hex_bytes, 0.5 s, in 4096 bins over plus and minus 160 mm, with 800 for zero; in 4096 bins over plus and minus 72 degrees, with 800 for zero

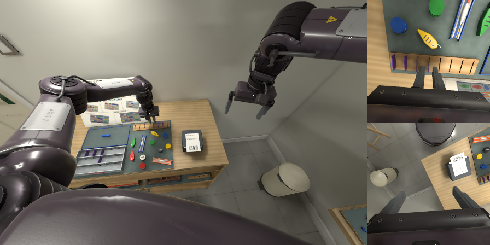R 227 366 322, 0 100 0, -97 0 23, 110. L -202 647 496, 0 100 0, -99 0 -11, 16. Base. Camera 1553, 0 80 60, 100 0 0

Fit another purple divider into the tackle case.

8008008008008008000007FF805934800800800DA2800800800
